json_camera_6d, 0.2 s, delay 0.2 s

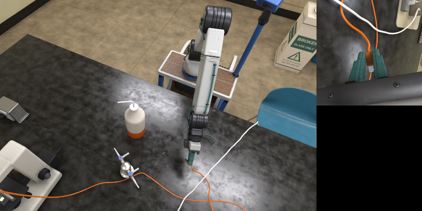R 158 277 1041, -12 95 29, -3 29 -96, 15. Camera 1910, 4 -55 -83
{"arm": {"position": [0.158, 0.277, 1.041], "rotation": [0.993, 0.121, 0.006, -0.029, 0.291, -0.956], "gripper": 0.015}}

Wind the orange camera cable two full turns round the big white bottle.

{"arm": {"position": [0.131, 0.270, 1.041], "rotation": [0.984, 0.099, 0.151, 0.108, 0.346, -0.932], "gripper": 0.000}}
